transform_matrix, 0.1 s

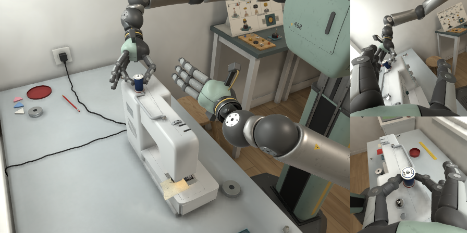R 631 -132 1071, 14 85 -50, 99 -16 1, 21, tips 0 -21 144, 23 79 145, 0 18 146, -23 79 145. L 486 34 1149, -7 -99 -7, -90 10 -42, 126, tips 0 76 145, 23 -74 147, 0 -74 147, -23 -74 147. Base. Camera 777 636 1553, -26 -73 -63, -95 33 1
right matrix: 0.070 0.987 0.143 0.631 0.499 -0.159 0.852 -0.132 0.864 0.012 -0.504 1.071; gripper: 0.021; thumb: 0.000 -0.021 0.144; index: 0.023 0.079 0.145; middle: 0.000 0.018 0.146; ring: -0.023 0.079 0.145
left matrix: -0.425 -0.902 -0.073 0.486 -0.033 0.096 -0.995 0.034 0.905 -0.420 -0.070 1.149; gripper: 0.126; thumb: 0.000 0.076 0.145; index: 0.023 -0.074 0.147; middle: 0.000 -0.074 0.147; ring: -0.023 -0.074 0.147
base: 0.000 0.000 0.000

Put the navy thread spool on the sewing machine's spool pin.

right matrix: 0.071 0.987 0.143 0.631 0.500 -0.159 0.851 -0.132 0.863 0.011 -0.505 1.070; gripper: 0.007; thumb: 0.000 -0.002 0.136; index: 0.023 0.080 0.144; middle: 0.000 -0.010 0.132; ring: -0.023 0.080 0.144
left matrix: -0.423 -0.903 -0.073 0.486 -0.034 0.096 -0.995 0.034 0.905 -0.419 -0.072 1.149
